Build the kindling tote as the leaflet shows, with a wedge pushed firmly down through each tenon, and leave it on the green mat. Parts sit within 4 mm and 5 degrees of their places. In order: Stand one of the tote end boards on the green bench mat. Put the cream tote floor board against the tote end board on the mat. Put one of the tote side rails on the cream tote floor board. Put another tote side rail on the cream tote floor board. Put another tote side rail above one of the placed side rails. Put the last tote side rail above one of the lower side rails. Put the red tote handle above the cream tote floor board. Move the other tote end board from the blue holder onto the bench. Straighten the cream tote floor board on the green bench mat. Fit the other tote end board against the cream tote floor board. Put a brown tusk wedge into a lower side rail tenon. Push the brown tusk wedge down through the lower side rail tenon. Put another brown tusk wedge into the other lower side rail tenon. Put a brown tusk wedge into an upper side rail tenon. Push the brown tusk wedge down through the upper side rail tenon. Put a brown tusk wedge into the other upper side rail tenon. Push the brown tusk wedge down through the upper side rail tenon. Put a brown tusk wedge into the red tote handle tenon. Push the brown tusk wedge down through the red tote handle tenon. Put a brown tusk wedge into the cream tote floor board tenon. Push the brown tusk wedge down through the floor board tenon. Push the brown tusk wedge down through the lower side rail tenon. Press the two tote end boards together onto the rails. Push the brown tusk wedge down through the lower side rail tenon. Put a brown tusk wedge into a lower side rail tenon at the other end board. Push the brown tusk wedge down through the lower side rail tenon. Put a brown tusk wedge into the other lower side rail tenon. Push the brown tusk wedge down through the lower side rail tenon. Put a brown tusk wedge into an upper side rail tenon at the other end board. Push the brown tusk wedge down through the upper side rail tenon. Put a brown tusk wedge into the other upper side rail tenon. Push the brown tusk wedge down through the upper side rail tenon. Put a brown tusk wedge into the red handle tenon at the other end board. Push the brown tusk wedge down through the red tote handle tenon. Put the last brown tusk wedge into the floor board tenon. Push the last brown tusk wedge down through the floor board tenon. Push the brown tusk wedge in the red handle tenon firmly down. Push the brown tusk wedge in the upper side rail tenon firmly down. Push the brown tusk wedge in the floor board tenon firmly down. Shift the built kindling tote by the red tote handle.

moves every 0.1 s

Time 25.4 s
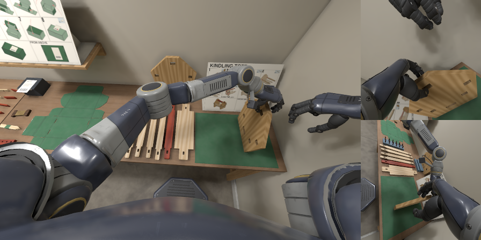C561 R596592297500600500428500569040t515519624i524574625m507575625r490540566l479539560e615595228 L593620329531595497406531510040t515481624i524426626m506426625r490460565l478460559e480579310 E504560

L498491499
L497485499r500500501
L495480499
L486480499e487491509
